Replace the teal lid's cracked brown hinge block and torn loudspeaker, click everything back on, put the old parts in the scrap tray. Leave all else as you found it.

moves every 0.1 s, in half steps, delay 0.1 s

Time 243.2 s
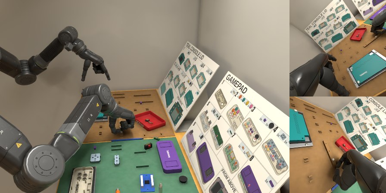C524 R474634462500600500572500570000t518534606i519554608m507544570r490540562l479540556e433602371 L440603531500600500400500493072t515512623i516394623m507457575r490459566l479462559e353599542

Rm500500497r500500497l500500498
hold
Rm500500497r500501497l500501498
hold
Rm500500497l500501498
hold
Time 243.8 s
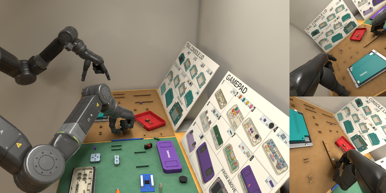C524 R474634462500600500572500570000t518534607i519554608m507544565r490541557l479540552e434602371 L440603531500600500400500493072t515512623i516394623m507457575r490459566l479462559e353599542

R499498497t500508496i501493496m500501498r499501499l500501499
R499494497t500507496
R499488497t500506497i501494497r499502499
R498480499
R494474506i501495497
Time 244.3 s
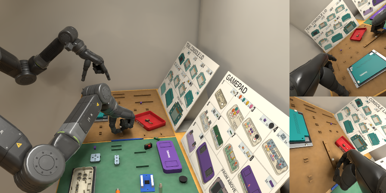C524 R474633462500600500572500570000t517534607i519554608m507545563r490542556l478541551e434602371 L440603531500600500400500493072t515512623i516394623m507457575r490459566l479462559e353599542

R487466513t500505497
R472466534
R456470555e507494551
R441480574
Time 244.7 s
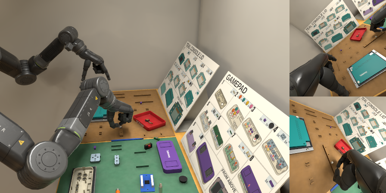C524 R472628464500600500572500570000t517534607i519554608m507545563r490543556l478542551e435601374 L440603531500600500400500493072t515512623i516394623m507457575r490459566l479462559e353599542

R435486582
R434492584
R439498577 L498498496
R448504564
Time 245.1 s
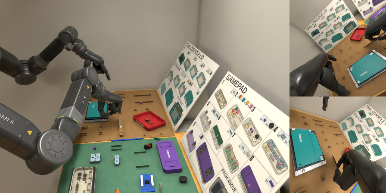C524 R461625479500600500572500570000t517534607i519554608m507545563r490543556l478542551e434601389 L440603531500600500400500493072t515512623i516394623m507457575r490459566l479462559e353599542

R459508550
R472512532
R484514516
R495512504
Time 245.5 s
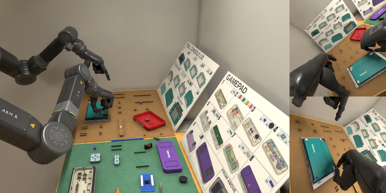C524 R451626492500600500572500570000t517534607i519554608m507545563r490543556l478542551e430602399 L440603531500600500400500493072t515512623i516394623m507457575r490459566l479462559e353599542

hold
hold
hold
hold
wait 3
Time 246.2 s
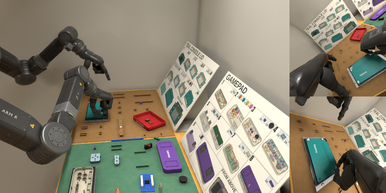C524 R451628492500600500572500570000t517534607i519554608m507545563r490543556l478542551e430603399 L440603531500600500400500493072t515512623i516394623m507457575r490459566l479462559e353599542

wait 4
R497504501
R497510501
R497514501
R498510499
R498506499
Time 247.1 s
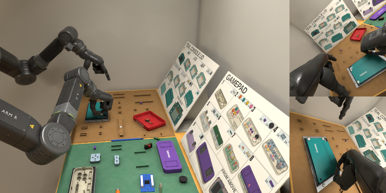C524 R451630493500600500572500570000t517534607i519554608m507545563r490543556l478542551e429603399 L440603531500600500400500493072t515512623i516394623m507457575r490459566l479462559e353599542

Ri501496498
hold
hold
hold
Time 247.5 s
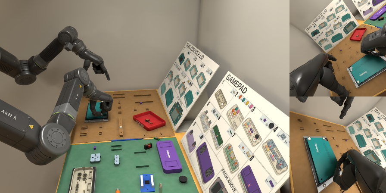C524 R450630493500600500572500570000t517534607i519553607m507545563r490543556l478542551e429603399 L440603531500600500400500493072t515512623i516394623m507457575r490459566l479462559e353599542

hold
hold
R499498497
R499494497
R499492497
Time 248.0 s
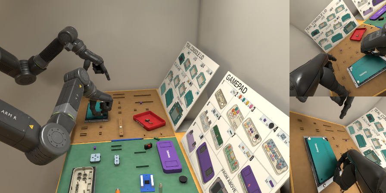C524 R450630493500600500572500570000t517534607i519553607m507545563r490543556l478542551e429603399 L440603531500600500400500493072t515512623i516394623m507457575r490459566l479462559e353599542

R498494499
R498500499
R498506499
R499506497
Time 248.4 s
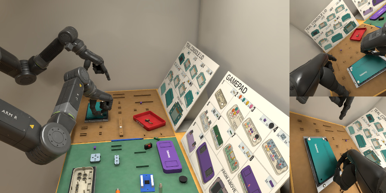C524 R450630493500600500572500570000t517534607i519554608m507545563r490543556l478542551e429603399 L440603531500600500400500493072t515512623i516394623m507457575r490459566l479462559e353599542

hold
hold
R499502497
hold
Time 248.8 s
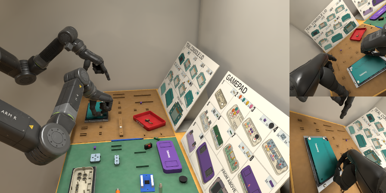C524 R450631493500600500572500570000t517534606i519554608m507545563r490543556l478542551e429603399 L440603531500600500400500493072t515512623i516394623m507457575r490459566l479462559e353599542

hold
R499496497
R499492497
R499490497
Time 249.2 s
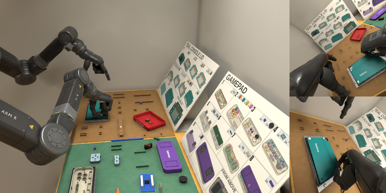C524 R450631493500600500572500570000t517534606i519554608m507545563r490543556l478542551e429603399 L440603531500600500400500493072t515512623i516394623m507457575r490459566l479462559e353599542

R501494496
R499500494
R501506496
R499506497
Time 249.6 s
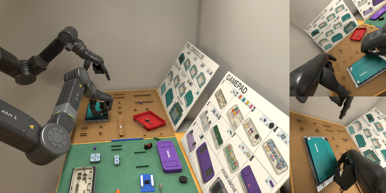C524 R450630493500600500572500570000t517535606i519554608m507545563r490543556l478542551e429603399 L440603531500600500400500493072t515512623i516394623m507457575r490459566l479462559e353599542

hold
hold
hold
hold
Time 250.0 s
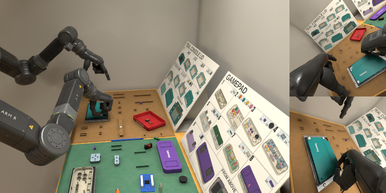C524 R450631493500600500572500570000t517535606i519554608m507545563r490543556l478542551e429604399 L440603531500600500400500493072t515512623i516394623m507457575r490459566l479462559e353599542

R499496497
R499492497
R501490498
R501494498
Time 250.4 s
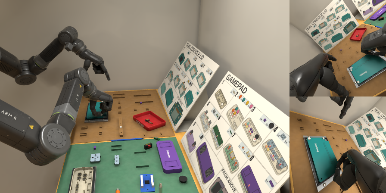C524 R451630492500600500572500570000t517535606i519554608m507545563r490543556l478542551e429604399 L440603531500600500400500493072t515512623i516394623m507457575r490459566l479462559e353599542

R501502498
R499506497
R499506497
hold
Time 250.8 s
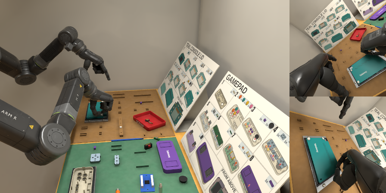C524 R451630493500600500572500570000t517535606i519554608m507545563r490543556l478542551e429603399 L440603531500600500400500493072t515512623i516394623m507457575r490459566l479462559e353599542

hold
hold
hold
R499498497
R499494497t501505497i500496499e509494501
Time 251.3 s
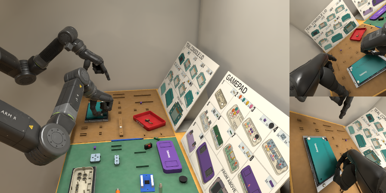C524 R451630493500600500572500570000t517534606i519554608m507545563r490543556l478542551e429603399 L440603531500600500400500493072t515512623i516394623m507457575r490459566l479462559e353599542

R500494500
hold
R500500500
R498506499
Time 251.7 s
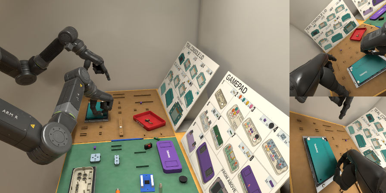C524 R451630493500600500572500570000t518535606i519554609m507545563r490543556l478542551e430603399 L440603531500600500400500493072t515512623i516394623m507457575r490459566l479462559e354599542

hold
hold
hold
hold
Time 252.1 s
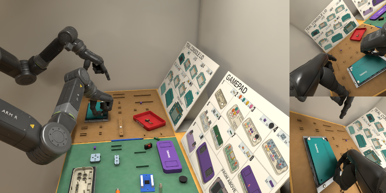C524 R451631493500600500572500570000t518536605i519555609m507545563r490543556l478542551e430603399 L440603531500600500400500493072t515512623i516394623m507457575r490459566l479462559e353599542

hold
Rt500503499i501494496
R499498497
R499494497
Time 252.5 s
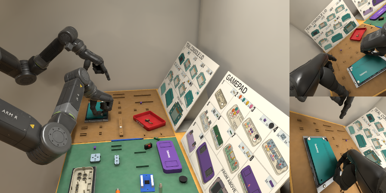C524 R451631493500600500572500570000t518536605i519555609m507545563r490543556l478542551e430603399 L440603531500600500400500493072t515512623i516394623m507457575r490459566l479462559e353599542

R499490497
R499486497
R499486497
hold
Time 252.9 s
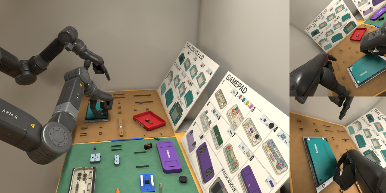C524 R451629493500600500572500570000t518535605i519554609m507545563r490543556l478542551e430603399 L440603531500600500400500493072t515512623i516394623m507457575r490459566l479462559e354599542

hold
hold
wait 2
Rt500503499i502494495
hold
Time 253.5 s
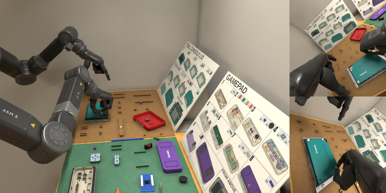C524 R451629493500600500572500570000t518535605i519554609m507545563r490543556l478542551e430602399 L440603531500600500400500493072t515512623i516394623m507457575r490459566l479462559e353599542

hold
hold
Ri500495498
Rt499503498i499497499m500500501
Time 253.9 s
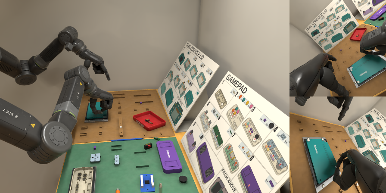C524 R451629493500600500572500570000t518534607i520553607m507545563r490543556l478542551e430602399 L440603531500600500400500493072t515512623i516394623m507457575r490459566l479462559e353599542

Rt500502498i499499500m500500502r500500502l501499502
Rm500499503r500499503
R498500496m500499503r500499503l501499503
R500504493i501497499m500499503r500499502
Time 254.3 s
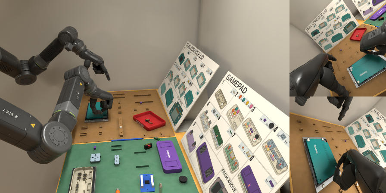C524 R451629493500600500572500570000t518534606i519554608m507544564r490542558l479541552e430602399 L440603531500600500400500493072t515512623i516394623m507457575r490459566l479462559e353599542

R500510493
R500510493
R499508497
R499504497
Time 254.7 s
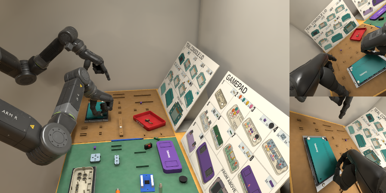C524 R451630492500600500572500570000t518535606i519554608m507543567r490541560l479540554e430603398 L440603531500600500400500493072t515512623i516394623m507457575r490459566l479462559e353599542

Rt499502499i500496498
Rm500501499
Rt499503499r500501499l500500499
Ri501495497m500501498r500501498l500501498
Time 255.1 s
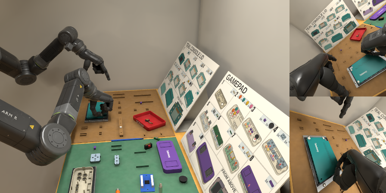C524 R451631493500600500572500570000t518535606i519554608m507544567r490541560l479540554e430603398 L440603531500600500400500493072t515512623i516394623m507457575r490459566l479462559e353599542

Rt500504498m500500498
Rm500500497r500501498l500501498
Rr500501498
R501502496
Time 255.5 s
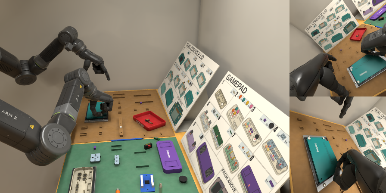C524 R451631492500600500572500570000t518535606i519554608m507544565r490542558l478541552e430603398 L440603531500600500400500493072t515512623i516394623m507457575r490459566l479462559e354599542

Rt500502499i500498499
Rt499500500i500499500m500500501r500499501l500500501
Rt500499500i500501500
Rt500498500i500502500
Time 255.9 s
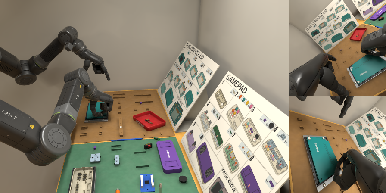C524 R451631492500600500572500570000t518535606i519554608m507544563r490543557l478542552e429603398 L440603531500600500400500493072t515512623i516394623m507457575r490459566l479462559e354599542

Rt500497501i500503500
Rt500498500i499506500m500499504r500499502l500500501
Rt500501500m500500506r500497503l501498505
Rt500501500m500500506r500499506l501499504
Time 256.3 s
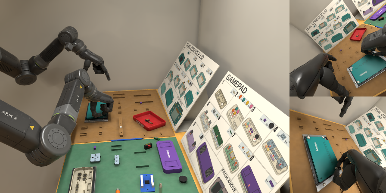C524 R451631492500600500572500570003t517532607i519557608m507544565r490542558l478542553e429603398 L440603531500600500400500493072t515512623i516394623m507457575r490459566l479462559e354599542

Rm499500506
Rm499500502l500500502
Rm500500502r500500502
Rm500500502r500500502
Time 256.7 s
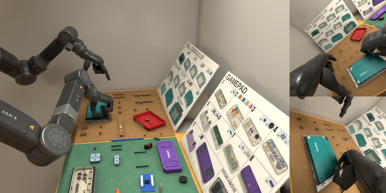C524 R451631492500600500572500570004t517533607i518560608m506544572r490541564l478540557e429603398 L440603531500600500400500493072t515512623i516394623m507457575r490459566l479462559e353599542

Rl500500501
hold
Rr500500501
Rl501499501
R499496497
R499492497
R499490497
R499492497
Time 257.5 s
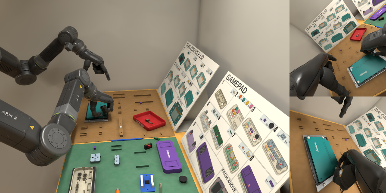C524 R451631492500600500572500570004t517533607i518561608m506543574r490540566l479539559e430603398 L440603531500600500400500493072t515512623i516394623m507457575r490459566l479462559e353599542

hold
hold
R499498497t500505500i500495500
hold
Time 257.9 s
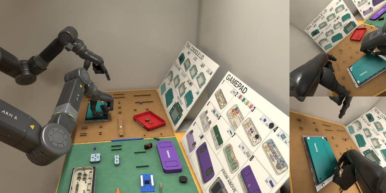C524 R451630492500600500572500570004t517533607i518560608m506543574r490540566l479539559e430603398 L440603531500600500400500493072t515512623i516394623m507457575r490459566l479462559e353599542

Ri501495500
Ri501495500
Rt500496500i501495500
Rt500498499i500499499
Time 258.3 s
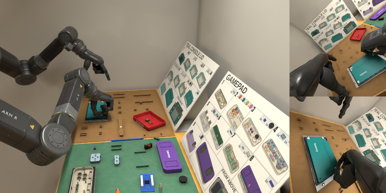C524 R451630492500600500572500570000t517538607i519554608m506543574r490540566l479539559e430603398 L440603531500600500400500493072t515512623i516394623m507457575r490459566l479462559e353599542

Rt500503498i500496498m500500499r500500498l500500499
Ri500497498m500500497r500500497l500500498
R498500496t501505498
R498506496t501504498i501496498m500500497r500500497l500501498
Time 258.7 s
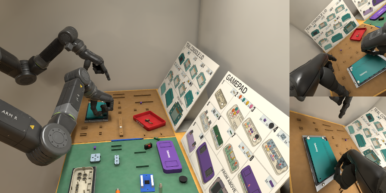C524 R451630492500600500572500570000t517538605i519551607m506543573r490540565l479539558e430603398 L440603531500600500400500493072t515512623i516394623m507457575r490459566l479462559e353599542

R499512497t500501500i500499500m500500497r500500497l501500498
R499514497m500500497l501501498
R498518496t501505498i501495498r500501498l500500498
R498522496t501506498
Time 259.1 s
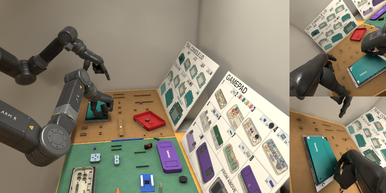C524 R451631492500600501572499570000t518539604i520550606m506544569r490540561l479540556e429603398 L440603531500600500400500493072t515512623i516394623m507457575r490459566l479462559e353599542

R498522496497500501500t501507498i501494498m500500499l500500499
Ri500494498r500501499
R498518496t501508497i500493497m500501499
R498508496m500501499r500501499l500501499
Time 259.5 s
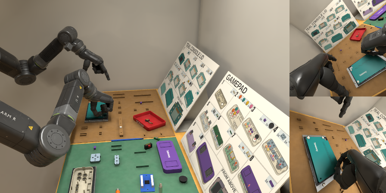C524 R451631492501600501572499570000t517539604i520550605m506544568r490542560l479540554e429604398 L440603531500600500400500493072t515512623i516394623m507457575r490459566l479462559e353599542

R498498496t501509497i501492497m500500498r499500499
R497488498t502509496i501492496l500501499
R498484499t502510495i501491495r500500499l500500499
R499486497t502512494i501490494m500501499r500501498
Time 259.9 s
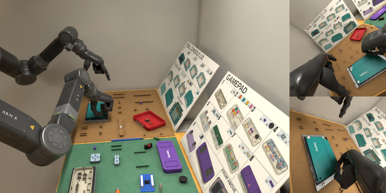C524 R451630492500600500572500570000t517540605i520550606m506544566r490542559l478541553e430603398 L440603531500600500400500493072t515512623i516394623m507457575r490459566l479462559e353599542

Ri502489493m500501499
Rt503513493m500501499l501500499
Rt503514492i502488492m500500499
Rt503515491i502488491m500500499r500500499l500501499
Rt503512493i502490493m500500497r500501498l500501498
Rt502507496i501494496r500501498
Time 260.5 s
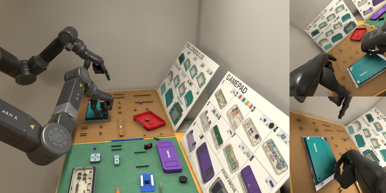C524 R451629492500600500572500570000t517540606i520550607m506545564r490543557l479541552e430603398 L440603531500600500400500493072t515512623i516394623m507457575r490459566l479462559e354599542

Rt501502499i500499499m500501497r500501498l500501498
Rt501500499i501500500m500501500r500500499l500501500
Rm500499503r500499502l501499502
Ri500500499m500499505r500499504l501498503
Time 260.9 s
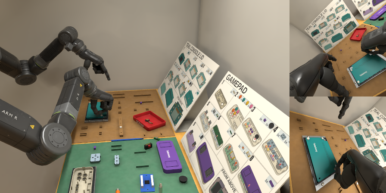C524 R451629492500600500572500570000t517540606i520551607m506546561r490543555l478542550e430603398 L440603531500600500400500493072t515512623i516394623m507457575r490459566l479462559e353599542

Rm500499505r500499504l501498503
Rr500499503l500499502
Ri500499500l500500502
Rm500500501
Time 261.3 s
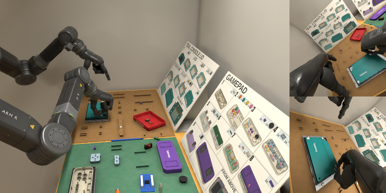C524 R451629492500600500572500570000t517539605i519552607m506544567r490542559l478540554e430603398 L440603531500600500400500493072t515512623i516394623m507457575r490459566l479462559e353599542

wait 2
R499504497t500502500i500498499
R499516497
R499520497
R499518497
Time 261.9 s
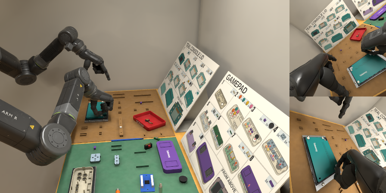C524 R451631492500600500572500570000t517539606i519551607m506544567r490541560l478541555e429603398 L440603531500600500400500493072t515512623i516394623m507457575r490459566l479462559e353599542

R499520497t501505498i501495498m500500501r500500501
R499526497t502511495i502490495r499500500
R498526496t503515492i503486492m500500498r500501498l501500498
Rm500500497
